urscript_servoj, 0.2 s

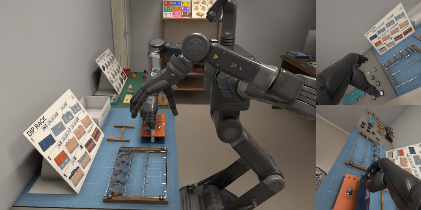R joints 96 20 -109 115 67 -39 30, 340 77 108, 0 -1 -100, 25 97 0, 13, tips 21 31 124, 21 64 125, 2 54 125, -10 42 62, -21 41 56. L joints 64 113 -34 116 106 -75 12, 305 473 370, 0 0 -100, -100 0 0, 96, tips 15 12 123, 21 -106 124, 4 -106 125, -13 -107 122, -28 -104 102. Torso joints 300. Base. Camera 273 1121 687, 3 -91 -42, -100 -4 0
servoj([1.6761, 0.3501, -1.8951, 2.0107, 1.1761, -0.6833, 0.5283]) # right
rq_move(221) # right
set_thumb([0.021, 0.031, 0.124]) # right
set_index([0.021, 0.064, 0.125]) # right
set_middle([0.002, 0.054, 0.125]) # right
set_ring([-0.010, 0.042, 0.062]) # right
set_little([-0.021, 0.041, 0.056]) # right
servoj([1.1199, 1.9745, -0.5953, 2.0218, 1.8524, -1.3059, 0.2128]) # left
rq_move(0) # left
set_thumb([0.015, 0.012, 0.123]) # left
set_index([0.021, -0.106, 0.124]) # left
set_middle([0.004, -0.106, 0.125]) # left
set_ring([-0.013, -0.107, 0.122]) # left
set_little([-0.028, -0.104, 0.102]) # left
set_torso([0.300])
set_base([0.000, 0.000, 0.0000])

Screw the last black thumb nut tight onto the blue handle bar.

rq_move(205) # right
set_thumb([0.017, 0.028, 0.124]) # right
set_index([0.026, 0.065, 0.125]) # right
set_middle([0.002, 0.060, 0.125]) # right
set_little([-0.021, 0.041, 0.055]) # right
set_base([0.000, 0.000, -0.0001])
